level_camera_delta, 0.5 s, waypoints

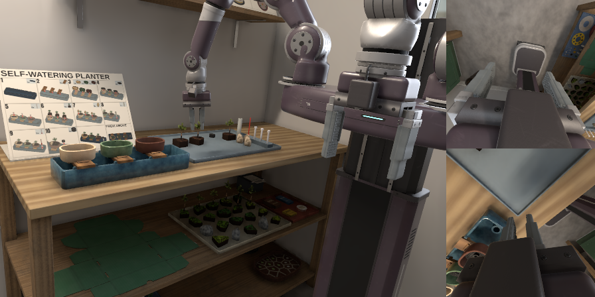R -67 252 1148, 10 99 4, 99 -11 13, 23. L 218 128 471, 0 100 0, -65 0 76, 94. Base. Camera 380, 3 27 96, 99 -10 0

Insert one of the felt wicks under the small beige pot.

R625505615516560492500 L500500501500500500500 B500500500
